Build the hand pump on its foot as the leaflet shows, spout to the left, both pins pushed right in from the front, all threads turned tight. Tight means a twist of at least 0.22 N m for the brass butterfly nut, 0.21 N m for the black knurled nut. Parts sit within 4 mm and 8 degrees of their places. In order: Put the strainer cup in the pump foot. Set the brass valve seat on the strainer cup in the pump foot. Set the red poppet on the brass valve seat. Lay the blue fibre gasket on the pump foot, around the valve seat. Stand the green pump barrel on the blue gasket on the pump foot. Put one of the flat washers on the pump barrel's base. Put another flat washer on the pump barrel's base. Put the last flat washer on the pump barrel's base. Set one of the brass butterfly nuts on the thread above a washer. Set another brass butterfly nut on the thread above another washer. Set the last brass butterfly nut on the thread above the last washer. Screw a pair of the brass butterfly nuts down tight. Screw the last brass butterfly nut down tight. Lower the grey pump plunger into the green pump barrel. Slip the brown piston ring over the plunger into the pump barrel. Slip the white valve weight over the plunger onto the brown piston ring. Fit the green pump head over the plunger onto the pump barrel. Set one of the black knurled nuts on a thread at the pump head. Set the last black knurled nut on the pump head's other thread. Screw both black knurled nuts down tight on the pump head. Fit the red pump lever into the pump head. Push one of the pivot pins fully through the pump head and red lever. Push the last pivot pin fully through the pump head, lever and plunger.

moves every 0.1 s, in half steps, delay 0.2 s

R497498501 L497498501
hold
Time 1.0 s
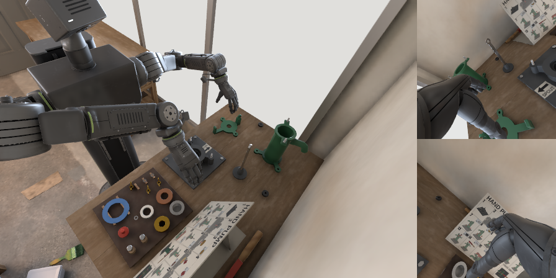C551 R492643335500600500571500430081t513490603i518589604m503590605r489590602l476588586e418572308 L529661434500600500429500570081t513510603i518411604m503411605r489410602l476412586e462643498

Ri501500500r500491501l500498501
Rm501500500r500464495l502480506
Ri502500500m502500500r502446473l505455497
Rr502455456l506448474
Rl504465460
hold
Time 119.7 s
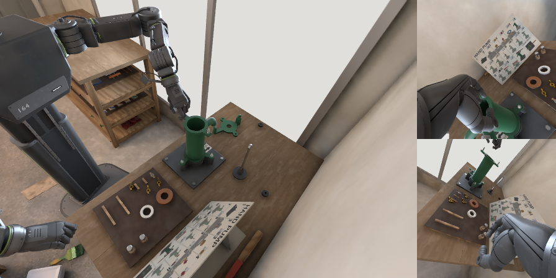C551 R407661287500600500591500541010t514523591i514555592m506537562r492534556l482533550e317592267 L478634386500600500437500578014t515479591i514441591m505464563r492467555l482467550e443589477

L460500470500524500500
L438504455500536500500
L430508448500542500500
L434524450500544500500
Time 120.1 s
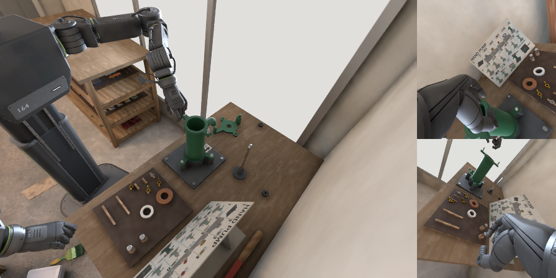C551 R407661287500600500591500541010t514523591i514555592m506537562r492534556l482533550e317592267 L474634383500600500443500582014t515479591i514441591m505464563r492467555l482467550e444589476

L443540458500546500500
L458562469499546502500
L467578477499546502500e511528476
L473590482497546501500
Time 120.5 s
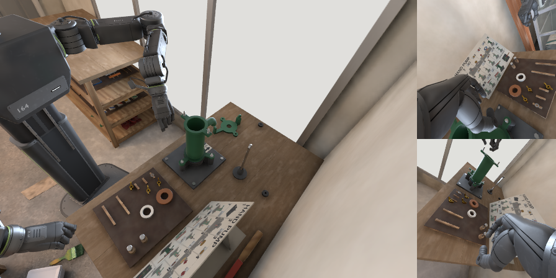C551 R407661287500600500591500541010t514523591i514555592m506537562r492534556l482533550e317592267 L465638375501600501463500593014t515479591i514441591m505464563r492467555l482467550e446591471

L475594483498546499500
L477596484498546499500
L477594484500546500500
L477594484500546500500
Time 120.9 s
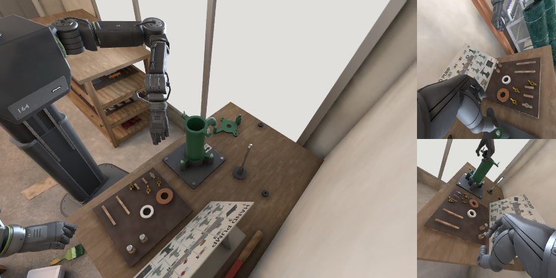C551 R407661287500600500591500541010t514523591i514555592m506537562r492534556l482533550e317592267 L460654371500600500493500600014t515479591i514441591m505464563r492467555l482467550e448597467

L477594484500546500500
L477596484498546499500
L477596484498546499500e503552451
L477596484498546499500
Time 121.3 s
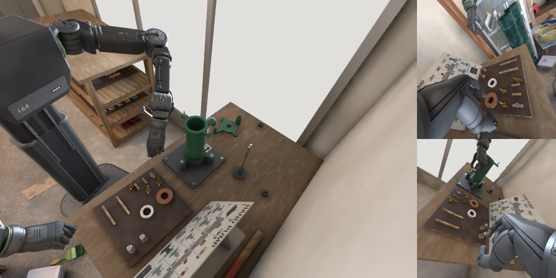C551 R407661287500600500591500541010t514523591i514555592m506537562r492534556l482533550e317592267 L456670368500600500519500598014t515479591i514441591m505464563r492467555l482467550e449605461

L477594484500546500500
L477594484500546500500
L478594485500544500500
L481592489498536499500
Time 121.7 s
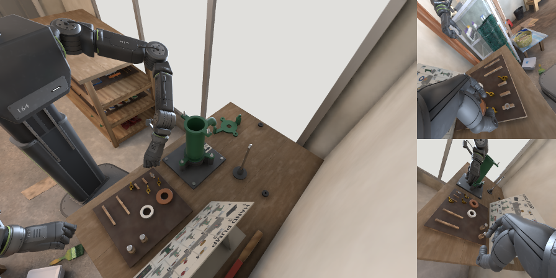C551 R407661287500600500591500541010t514523591i514555592m506537562r492534556l482533550e317592267 L452686365500600500545500589014t515479591i514441591m505464563r492467555l482467550e449614453

L486584492498524499500
L490558497
hold
hold
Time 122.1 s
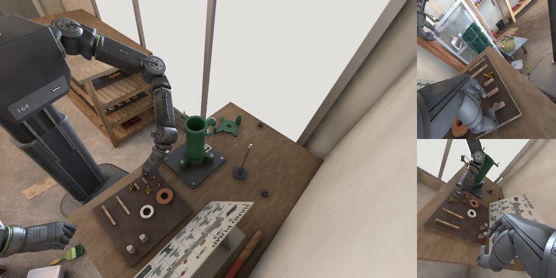C551 R407661287500600500591500541010t514523591i514555592m506537562r492534556l482533550e317592267 L450702363500600500561500579014t515479591i514441591m505464563r492467555l482467550e447625444

hold
hold
L501498503500502500500
L501500503
L502508501
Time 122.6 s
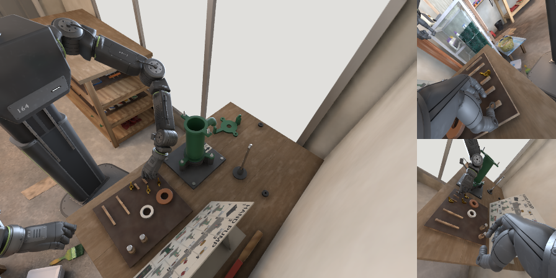C551 R407661287500600500591500541010t514523591i514555592m506537562r492534556l482533550e317592267 L449704363500600500562500579014t515479591i514441591m505464563r492467555l482467550e446627442

L503516502
L503522502e496508486
L501520503
L499514502
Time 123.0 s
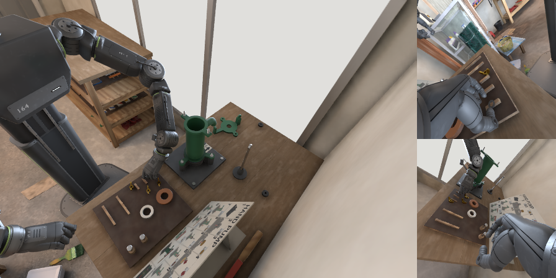C551 R407661287500600500591500541010t514523591i514555592m506537562r492534556l482533550e317592267 L450706363500600500563500578014t515479591i514441591m505464563r492467555l482467550e445628442

hold
hold
hold
hold
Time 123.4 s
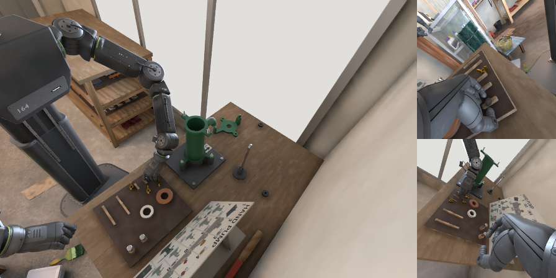C551 R407661287500600500591500541010t514523591i514555592m506537562r492534556l482533550e317592267 L450708363500600500563500578014t515479591i514441591m505464563r492467555l482467550e445629440

hold
L501498503
hold
hold
Lt500495500i500505500
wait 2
Li501505500
Lt500499500i501505500
